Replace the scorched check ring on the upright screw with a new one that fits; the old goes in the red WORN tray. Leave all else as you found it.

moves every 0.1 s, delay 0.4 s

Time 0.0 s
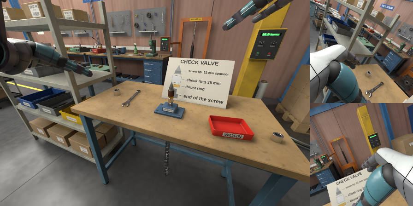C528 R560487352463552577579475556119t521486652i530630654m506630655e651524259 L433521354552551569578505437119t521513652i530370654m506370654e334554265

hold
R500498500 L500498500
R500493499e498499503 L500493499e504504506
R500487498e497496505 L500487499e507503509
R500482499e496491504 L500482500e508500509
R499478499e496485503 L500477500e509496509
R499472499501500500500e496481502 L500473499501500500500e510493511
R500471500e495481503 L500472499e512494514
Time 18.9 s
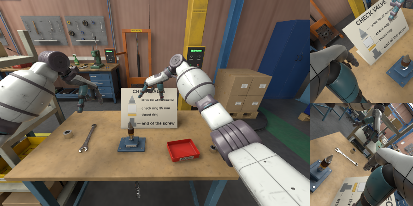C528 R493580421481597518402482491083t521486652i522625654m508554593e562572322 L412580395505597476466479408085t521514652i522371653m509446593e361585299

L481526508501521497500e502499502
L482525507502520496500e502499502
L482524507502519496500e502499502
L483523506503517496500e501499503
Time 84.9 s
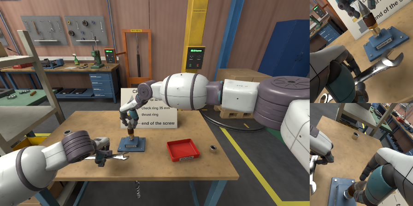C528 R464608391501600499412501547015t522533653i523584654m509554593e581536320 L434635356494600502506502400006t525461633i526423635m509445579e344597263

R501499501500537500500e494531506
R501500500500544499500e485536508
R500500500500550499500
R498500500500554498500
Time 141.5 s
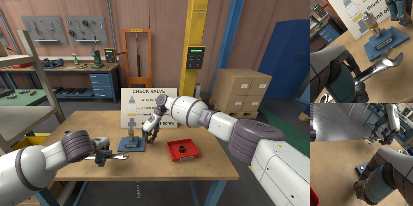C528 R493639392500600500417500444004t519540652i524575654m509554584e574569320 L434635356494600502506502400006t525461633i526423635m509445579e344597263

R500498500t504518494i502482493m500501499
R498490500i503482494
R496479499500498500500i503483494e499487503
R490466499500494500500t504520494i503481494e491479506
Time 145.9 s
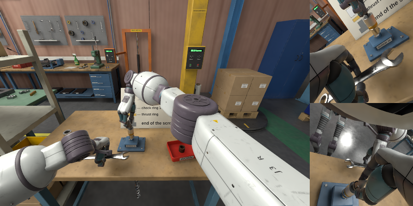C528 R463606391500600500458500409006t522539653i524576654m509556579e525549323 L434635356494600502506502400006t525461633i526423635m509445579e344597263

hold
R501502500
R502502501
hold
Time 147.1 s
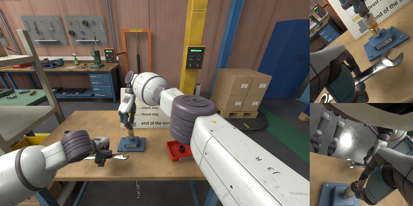C528 R463607391500600499458499409005t522540653i524576654m509556579e524550323 L434635356494600502506502400006t525461633i526423635m509445579e344597263

hold
hold
R498502499
R498504499
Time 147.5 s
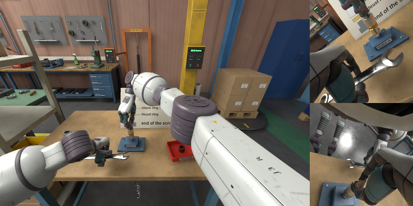C528 R463607391500600499458500409006t522539653i524575654m509556579e524550323 L434635356494600502506502400006t525461633i526423635m509445579e344597263

R498505499
R498506499
R499500500t503524492i504479492
hold
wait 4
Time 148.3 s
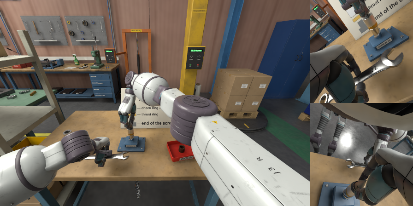C528 R463607391500600500458500409006t522539653i524575654m509556578e525550323 L434635356494600502506502400006t525461633i526423635m509445579e344597263

R498500500500508500500
R498500500500518499500t503525492
R499500501500533500500i502479492
R500500502500545501500e579509505
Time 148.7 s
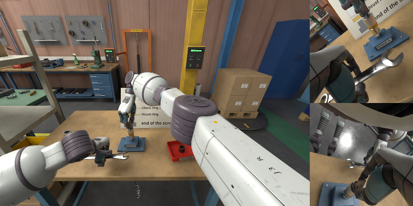C528 R463607391500600500458499409006t522539653i525575654m509556579e525550323 L434635356494600502506502400006t525461633i526423635m509445579e344597263

R500499502500551502500
R500499502500553502500e579501496
R499499501500550502500t503524492i503480493e568492493
R499499500501546502500e556480492
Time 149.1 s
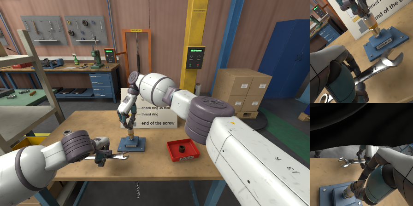C528 R463607391502600500431501427006t522538653i524574654m509556578e537552325 L434635356494600502506502400006t525461633i526423635m509445579e344597263

R499499500501542502500t503523492i503482493
R499499500501538502500t504523493i503483494e532471492
R499499500500534502500i503484494
R499500500500532502500e510462495
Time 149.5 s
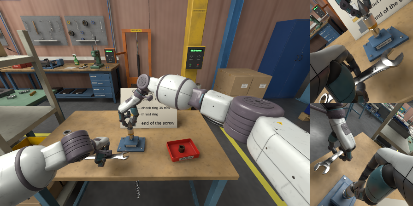C528 R463607391502600499401502490006t522538653i524574654m509556578e567551324 L434635356494600502506502400006t525461633i526423635m509445579e344597263

R499500500500531501500t506523493
R499500500501531500500e497467497
R499500499501531500500e498487499
R499500499501531500500t508522493i502485495e497506502
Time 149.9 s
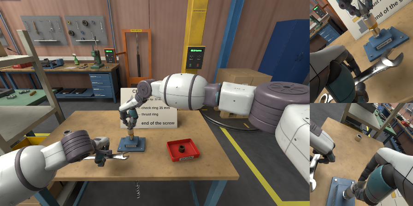C528 R464607391501600499409501541006t519537653i525573654m509556578e580539321 L434634356494600502506502400006t525461633i526423635m509445579e344597263

R499500499500533500500e496523504
R498500499500540499500t510523493e488537507
R498501499500546499500e477533509
R498501498500552498500
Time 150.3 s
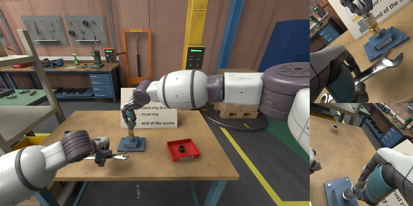C528 R464607391500600500435500576006t518538653i525574654m509556578e581528319 L434635356494600502506502400006t525461633i526423635m509445579e344597263

R497501498500554498500t509521494e450502510
R497501498500545498500t508520494i502484495
R497501498500530497500
R497501499500516497500t509519495i503484495
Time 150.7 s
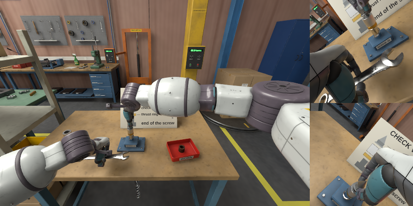C528 R464607391498600499486501599006t519539653i524575654m509556578e577539321 L434634356494600502506502400006t525461633i526423635m509445579e344597263

Rt508517495i502485495
Ri502486495
Rt508515496
Ri502487496
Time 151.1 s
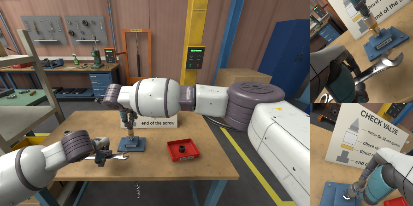C528 R465607390499600500540500592005t520540653i524576655m509556578e563540324 L434635356494600502506502400006t525461633i526423635m509445579e344597263

Rt508518495i502483495
R497499501t508519494i503482494
hold
R497498501t508518494i503483494
hold
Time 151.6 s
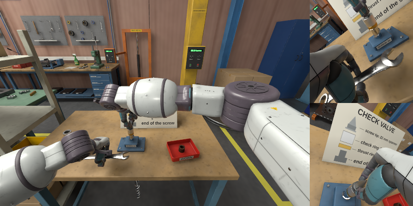C528 R465607390500600500542500591005t521540653i524576655m509556578e561540325 L434634356494600502506502400006t525461633i526423635m509445579e344597263

hold
hold
R499500500500500500500
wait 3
Rt505512497i502488497 Lt501490495
Rt501503499i500497499
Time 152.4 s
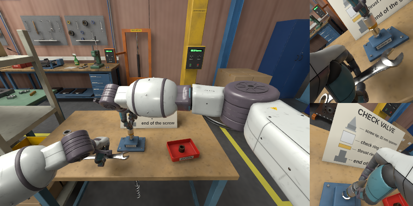C528 R465607390500600500542500591005t521540653i524576654m509556578e561540324 L434634356494600502506502400006t525461633i526423635m509445579e344597263

Rt500499500i500501500
hold
Rt500499500
Ri500500499
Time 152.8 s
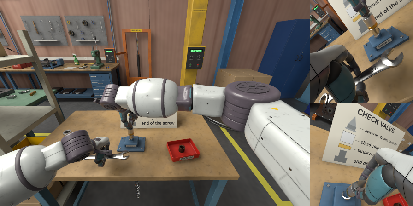C528 R465607390500600501542499591006t521540653i524577655m509556578e561540324 L434634356494600502506502400006t525461633i526423635m509445579e344597263

Rt501496500i500503500
Ri500504500
Rt500497500m500500501
Rt500498500m500499506
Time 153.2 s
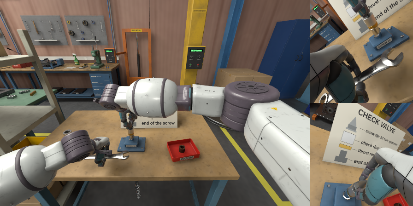C528 R465607390500600500542500591008t521538653i524579655m509556578e561540324 L434635356494600502506502400006t525461633i526423635m509445579e344597263

R500500500500498500500i499500500m500500507
R500499500500491500500i499500500m500500507
R499498501500479500500t500499500m499500507
R500498501500463500500m500498505e537497494
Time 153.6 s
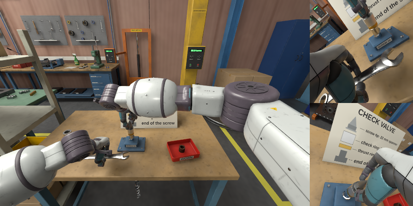C528 R464607390500600500542500591014t522535653i523583655m509556579e561540324 L434635356494600502506502400006t525461633i526423635m509445579e344597263

R501499500500451501500m500499504
R502499499500446501500e546499490
R501500500500448502500m500501502e536482490
R500499501500455502500e521468492
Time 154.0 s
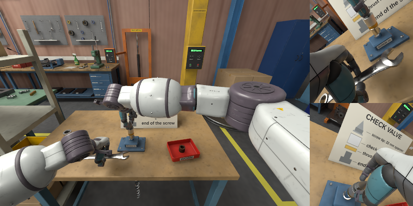C528 R464607390501600500523500597015t522533653i523583655m509555589e564540324 L434635356494600502506502400006t525461633i526423635m509445579e344597263

R500498501500463502500e513476494
R499498500499467502500e508495497
R501499501499468502500
R501500501499468502500
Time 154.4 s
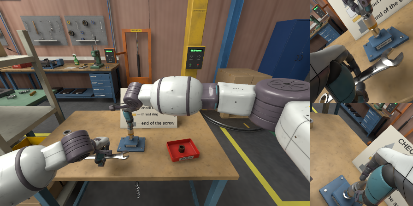C528 R464607390502600500460501592015t522533653i523583655m509554592e579537321 L434635356494600502506502400006t525461633i526423635m509445579e343597263

R501500502499468501500
R500500501500467501500e491532504
R499500500500465501500
R499500500499463500500
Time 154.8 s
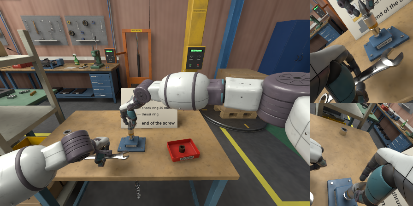C528 R464607390501600500418501557015t522533653i523583655m509555593e583533320 L434635356494600502506502400006t525461633i526423635m509445579e344597263

R500501500499461500500e463523509
R499501500499457500500
R499501500500452499500
R498501500500449499500e425499507
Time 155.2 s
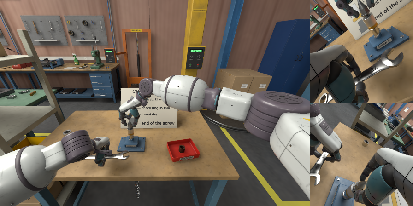C528 R464607391500600501401500513015t522533653i523583655m509555593e580546321 L434635356494600502506502400006t525461633i526423635m509445579e344597263

R497501500500448499500
R498500499500452498500t500501500i500498500
R498500498500464498500
R500499499500477497500t500509498i501491498m500499498
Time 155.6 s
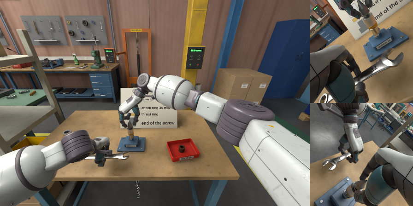C528 R464607391499600501412500453015t522533653i523583655m509555593e563554324 L434634356494600502506502400006t525461633i526423635m509445579e344597263

R501499499t500501500i500499500m499500500
R501499499500496498500t500502501i500498501
Rt500502500i500497500
R500500500500500499500t502517496i503482495m500500497
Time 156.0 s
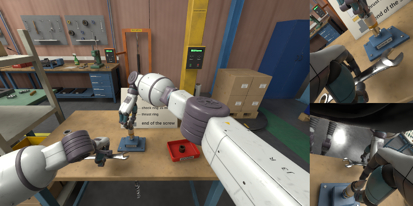C528 R464607391498600500453499412013t522534653i523581655m509555593e534552324 L434635356494600502506502400006t525461633i526423635m509445579e345597263

Rt503528490i505472489m501500496
R500500500500503499500i505473489m501500496
R500500500500510500500t502526491m500500496e520500504
R500499500500521500500t502524491i504475490m500500496
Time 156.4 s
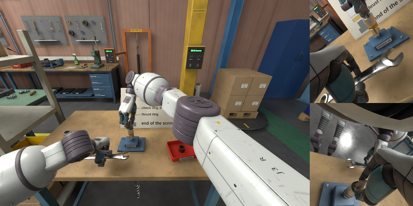C528 R464607391499600500458500409007t522538653i523578655m508555592e527551323 L434635356494600502506502400006t525461633i526423635m509445579e344597263

R501499500500536500500t502523492i503477491m500500496
R501499501500548501500t503522493i503478492m500500496e581509503
R501498501500553502500t503521493i503480493m500500496
R501498500500553502500t503519494i503481494m500500496e577499494
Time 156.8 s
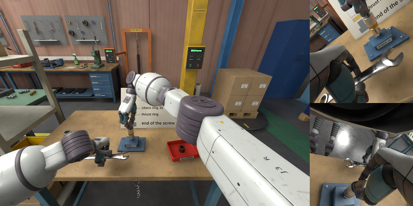C528 R464607391501600500450500413004t521540652i525576654m509555587e529550324 L434635356494600502506502400006t525461633i526423635m509445579e344597263

R500498500500549503500t503518494i503482494e565487492
R500498500500545503500t503517495i503483494m500501498
R500498499501541502500t503516495i502484495e540470491
R500499499501537502500i502485495
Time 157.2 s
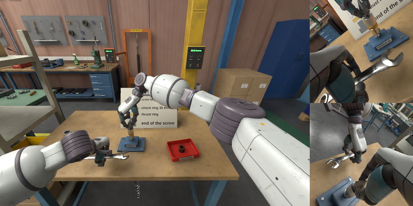C528 R464607391502600500408502462005t521540652i524576654m509555581e557553325 L434635356494600502506502400006t525461632i526423635m509445579e344597263

R500499499501534501500e516461494
R499499499500532501500t504516496i502486496
R499499499500531501500
R499499499501531501500i502486495e498473497
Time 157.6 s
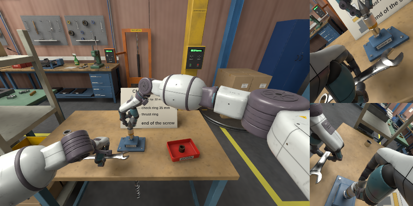C528 R464607391502600499403502522006t520539652i524576654m509556579e578545321 L434634356494600502506502400006t525461633i526423635m509445579e344597263

R499499499501531500500e498490499
R499500499501531500500t505513496i502488496e498510502
R499500499500535500500e495527505
R499500499500543499500e485538508
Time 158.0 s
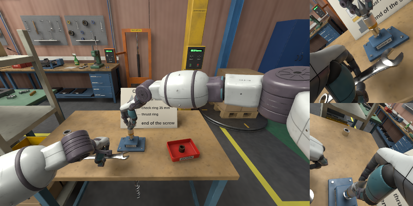C528 R464607391500600499422501562006t520539653i524576655m509556579e582530319 L434635356494600502506502400006t525461632i526423635m509445579e344597263

R499500499500550499500t505515495i502485495
R498500499501555499500t505517495i503483495
R498500499501552498500t503510497i502490497
R498500499501539498500t500502500i500499500e457499507
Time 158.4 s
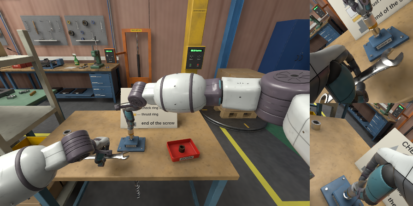C528 R465607391499600499459501591006t520540652i524576654m509556579e581532320 L434635356494600502506502400006t525461632i526423635m509445579e344597263

R498500500500524498500t500499500i499500500
R499500500500511498500i500501500
Rt501499500
Rt501499500i500501500
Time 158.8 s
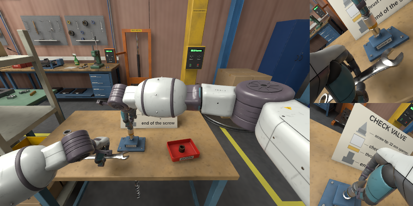C528 R465607390498600499529501596006t520539652i524577655m509556579e568539324 L434634356494600502506502400006t525461632i526423635m509445579e344597263

Rt501497500i499503500
Rt501497500i499504500
hold
Rt500498500m500499506
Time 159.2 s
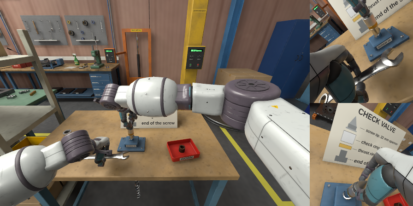C528 R464607390500600500542500591009t520538653i524578655m509556579e561539324 L434634356494600502506502400006t525461632i526423635m509445579e344597263

R500499500500497500500m500498509
R500499500500490500500m500498509
R500499501500478500500m500500506
R501500501500461500500t501499501i500501500m500501504e538499494
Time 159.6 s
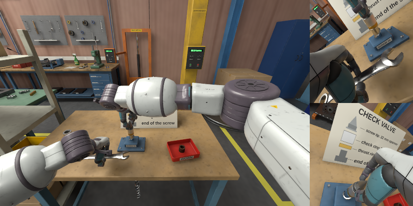C528 R464607390500600500542500591013t521535653i523582655m509556579e560539324 L434634356494600502506502400006t525461632i526423635m509445579e344597263

R501500500500450501500m500500503
R502499500500447502500m500500503e546499490
R501500500500449502500e532481491
R500498501500456502500e519467492
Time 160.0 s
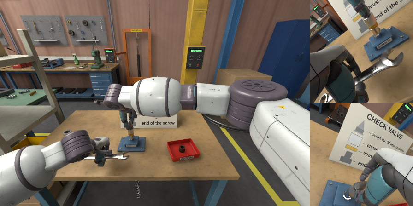C528 R464607391501600500522500598014t521534653i523583655m509554590e564539324 L434635356494600502506502400006t525461632i526423635m509445579e344597263

R499497500500463502500e509475495
R499499500500467502500e509498497
R501499501500468502500
R502500502499468502500
